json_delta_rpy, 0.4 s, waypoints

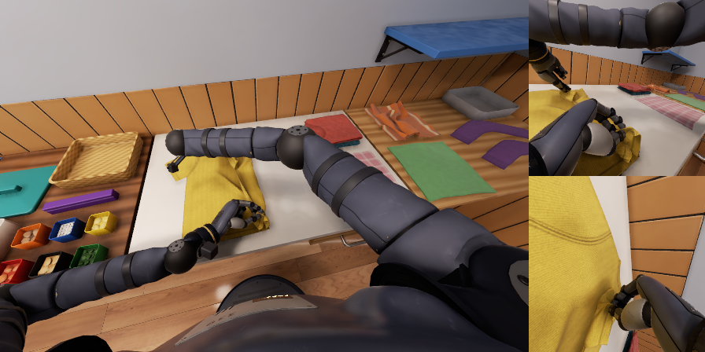R 612 27 843, 1 -69 -72, 98 15 -13, 0, tips 20 47 121, 20 60 126, 6 48 121, -10 43 56, -22 42 51. L 345 -36 835, 1 -82 -58, -92 21 -32, 0, tips 21 -45 122, 26 -58 125, 5 -46 120, -10 -43 56, -22 -42 51. Base. Head -11 53. Camera 122 -14 1333, 59 -12 -80, -20 -98 0

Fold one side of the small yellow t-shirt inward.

{"right": {"position": {"x": 0.2, "y": 1.0, "z": -5.3}, "rotation": {"roll": -0.8, "pitch": 0.2, "yaw": 0.5}, "thumb": {"thumb_x": 0.6, "thumb_y": 31.0, "thumb_z": -19.3}, "index": {"index_x": 0.1, "index_y": -22.7, "index_z": -10.5}, "middle": {"middle_x": -1.2, "middle_y": -9.7, "middle_z": -6.5}, "ring": {"ring_x": -0.1, "ring_y": 0.3, "ring_z": -0.1}, "little": {"little_x": 0.4, "little_y": -0.1, "little_z": 0.0}}, "left": {"position": {"x": 0.2, "y": 0.4, "z": -2.9}, "rotation": {"roll": -1.4, "pitch": -0.2, "yaw": 0.1}, "thumb": {"thumb_x": 0.6, "thumb_y": -32.6, "thumb_z": -19.8}, "index": {"index_x": -6.6, "index_y": 21.9, "index_z": -10.2}, "middle": {"middle_x": -0.1, "middle_y": 7.8, "middle_z": -4.1}, "ring": {"ring_x": -0.1, "ring_y": -0.2, "ring_z": -0.4}, "little": {"little_x": 0.4, "little_y": 0.0, "little_z": 0.0}}}
